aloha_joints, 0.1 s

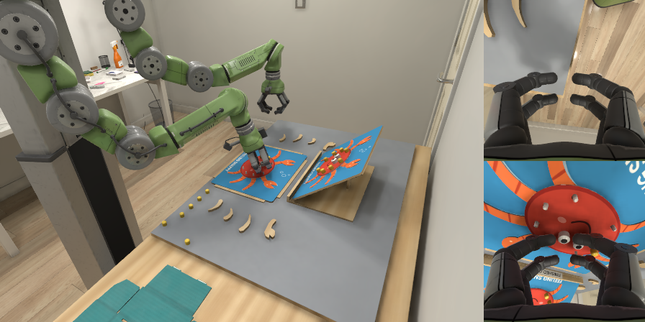R joints -39 11 14 82 138 107 80, 509 99 31, 34 9 -94, -24 97 0, 22, tips 18 -19 130, 18 19 131, -18 16 131, -18 -16 131. L joints 31 14 39 53 131 133 88, 514 457 74, 1 0 -100, -98 21 -1, 19, tips 18 17 131, 18 -17 131, -18 -17 130, -18 17 130. Torso joints 750. Base. Camera 606 -741 580, -17 83 -53, 98 16 -6
[0.542, 0.251, 0.673, 0.918, 2.293, 2.321, 1.533, 0.15, 0.018, 0.017, 0.131, 0.018, -0.017, 0.131, -0.018, -0.017, 0.130, -0.018, 0.017, 0.130, -0.674, 0.190, 0.243, 1.434, 2.406, 1.866, 1.388, 0.18, 0.018, -0.019, 0.130, 0.018, 0.019, 0.131, -0.018, 0.016, 0.131, -0.018, -0.016, 0.131, 0.750, 0.000, 0.000, 0.000]

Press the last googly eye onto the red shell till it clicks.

[0.542, 0.252, 0.672, 0.917, 2.294, 2.320, 1.533, 0.15, 0.018, 0.017, 0.131, 0.018, -0.017, 0.130, -0.018, -0.018, 0.130, -0.018, 0.016, 0.130, -0.668, 0.214, 0.246, 1.403, 2.398, 1.904, 1.362, 0.15, 0.018, -0.018, 0.131, 0.018, 0.018, 0.131, -0.018, 0.017, 0.131, -0.018, -0.018, 0.131, 0.750, 0.000, 0.000, 0.000]
